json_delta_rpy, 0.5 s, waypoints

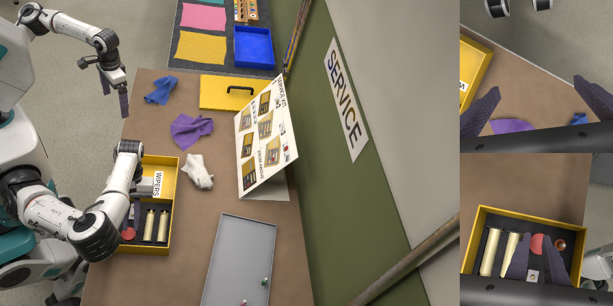R 261 -367 97, -24 -31 -92, -82 57 2, 20. L 437 55 183, 0 0 -100, 0 100 0, 128. Base. Camera 67 -891 1131, 47 44 -77, 78 -61 13

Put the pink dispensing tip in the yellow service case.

{"right": {"position": {"x": 58.2, "y": -135.1, "z": -1.5}, "rotation": {"roll": 4.0, "pitch": -1.4, "yaw": 30.1}, "grip": 0.19}, "left": {"position": {"x": 0.0, "y": 0.0, "z": 0.3}}}
